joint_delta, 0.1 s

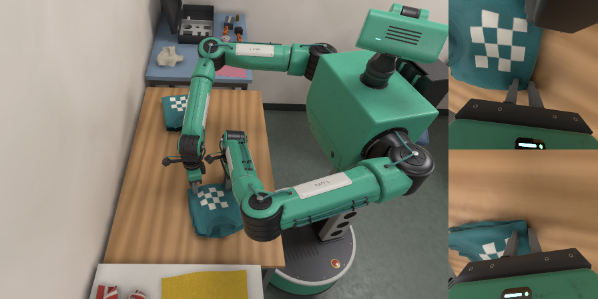R joints 89 24 -112 92 -87 58 66, 588 -49 19, -1 18 -98, 0 -98 -18, 22. L joints 84 6 -108 102 74 -85 99, 461 -43 20, 12 19 -97, -1 -98 -19, 21. Torso joints 626. Base. Camera 684 582 999, -20 -62 -76, -97 25 5

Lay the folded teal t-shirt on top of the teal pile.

R499498502499500498501497 L501502499503500497501498 B500500500
